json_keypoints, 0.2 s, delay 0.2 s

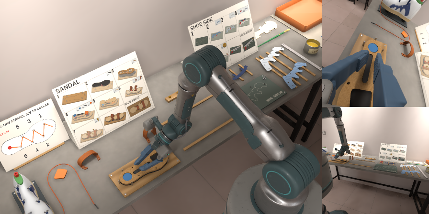R 423 377 64, -14 76 -63, 93 32 17, 18. Base. Camera -394 540 1354, 63 -20 -75, -30 -95 0
{"arm": {"points": [440.7, 285.6, 140.4, 405.6, 370.8, 61.2, 441.1, 382.8, 67.6]}, "base": [0.0, 0.0, 0.000]}

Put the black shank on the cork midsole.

{"arm": {"points": [442.1, 284.6, 143.8, 406.0, 369.3, 64.6, 441.6, 381.4, 70.4]}}
